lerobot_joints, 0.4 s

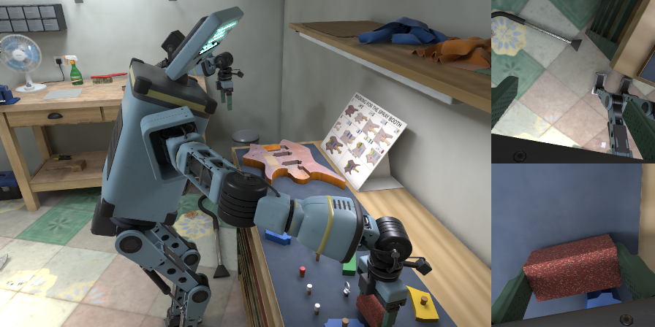R joints 121 82 -112 57 99 -78 -22, 391 -738 42, 1 0 -100, -7 -100 0, 79. L joints 137 83 -98 121 -80 101 -142, 374 415 191, 1 0 -100, -2 -100 0, 110. Torso joints 434. Base. Camera -54 -1164 711, 28 84 -46, 95 -32 -2
{"right_j1.pos": 120.8, "right_j2.pos": 81.8, "right_j3.pos": -111.7, "right_j4.pos": 56.7, "right_j5.pos": 99.0, "right_j6.pos": -78.0, "right_j7.pos": -21.9, "right_grip.pos": 72, "left_j1.pos": 137.4, "left_j2.pos": 83.3, "left_j3.pos": -98.5, "left_j4.pos": 121.1, "left_j5.pos": -80.1, "left_j6.pos": 101.0, "left_j7.pos": -142.4, "left_grip.pos": 100, "t1.pos": 434.3, "forward.pos": 0.0, "left.pos": 0.0, "turn_left.pos": 0.0}

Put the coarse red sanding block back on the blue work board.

{"right_j1.pos": 118.8, "right_j2.pos": 80.8, "right_j3.pos": -112.0, "right_j4.pos": 55.3, "right_j5.pos": 100.4, "right_j6.pos": -76.3, "right_j7.pos": -22.6, "right_grip.pos": 63, "left_j1.pos": 137.3, "left_j2.pos": 83.3, "left_j3.pos": -98.5, "left_j4.pos": 121.1, "left_j5.pos": -80.1, "left_j6.pos": 101.0, "left_j7.pos": -142.4, "left_grip.pos": 100, "t1.pos": 434.2, "forward.pos": 0.0, "left.pos": -0.2, "turn_left.pos": 0.0}
